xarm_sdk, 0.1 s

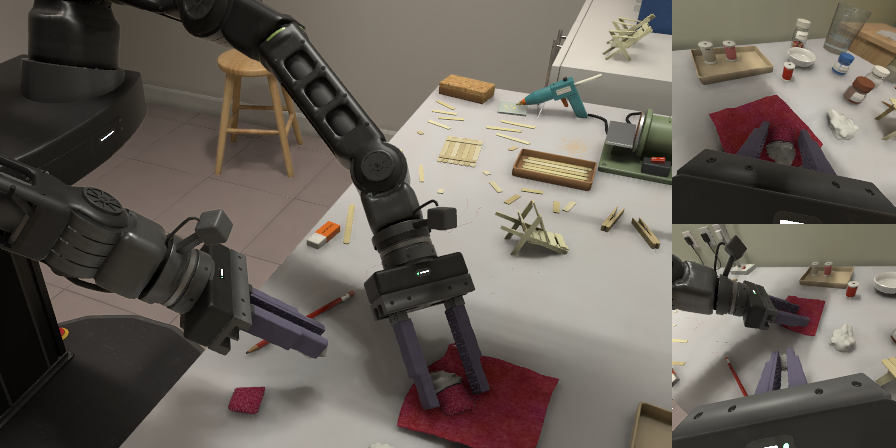R 623 -192 823, 68 40 -62, 50 -86 0, 12. L 778 -163 773, 53 -58 -62, -74 -67 0, 50. Camera 832 -672 1313, -29 78 -55, 94 35 0
right.set_servo_cartesian([623.4, -192.3, 822.7, -179.9, -52.0, 30.2])
right.set_gripper_position(92)
left.set_servo_cartesian([778.4, -163.2, 772.5, -179.9, -51.9, -48.1])
left.set_gripper_position(389)

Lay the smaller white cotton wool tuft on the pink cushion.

right.set_gripper_position(90)
left.set_servo_cartesian([778.5, -163.6, 774.2, -179.9, -51.9, -48.1])
